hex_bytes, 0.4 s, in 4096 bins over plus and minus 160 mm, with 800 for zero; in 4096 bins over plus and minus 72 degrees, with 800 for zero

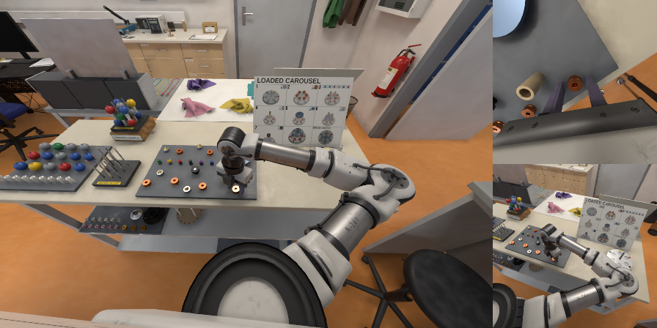R -39 512 331, 0 100 1, 88 1 -48, 40. Base. Camera 544, 0 75 66, 100 0 0

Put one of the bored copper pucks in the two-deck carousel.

8017FF806800800800FFF800800800
